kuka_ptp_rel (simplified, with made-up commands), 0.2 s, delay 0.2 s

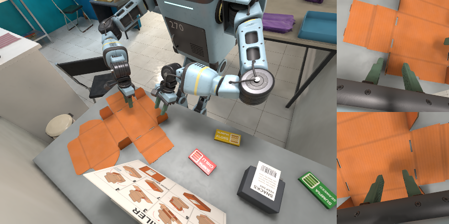R joints 90 19 -90 87 62 -78 80, 523 -49 78, 20 2 -98, -14 -99 -5, 42. L joints 84 43 -89 122 44 -76 75, 452 138 107, 42 -12 -90, -15 -99 6, 42. Torso joints 470. Base. Camera 701 539 700, -36 -48 -80, -70 70 -11

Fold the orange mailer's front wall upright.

R: PTP_REL {A1 0.04, A2 -0.34, A3 -0.07, A4 -0.52, A5 -0.12, A6 -0.16, A7 -0.17}
L: PTP_REL {A1 0.03, A2 -0.11, A3 -0.12, A4 0.07, A5 -0.39, A6 -0.32, A7 0.02}
